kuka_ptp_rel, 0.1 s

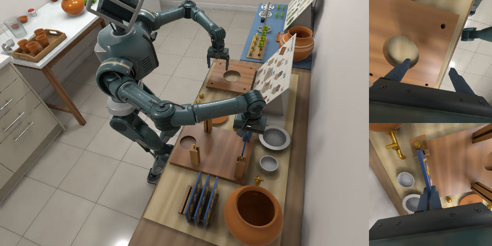R joints 97 43 -95 58 -86 93 -62, 582 -369 179, -1 0 -100, -97 24 1, 6. L joints 83 47 -90 104 -96 85 -47, 456 203 85, 1 0 -100, -97 23 -1, 96. Torso joints 387. Base. Camera 468 -919 955, -14 62 -78, 99 11 -9

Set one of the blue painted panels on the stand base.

R: PTP_REL {A1 -1.12, A2 0.14, A3 -0.11, A4 0.26, A5 -0.25, A6 -1.20, A7 0.12}
R: GRIP(0.0)
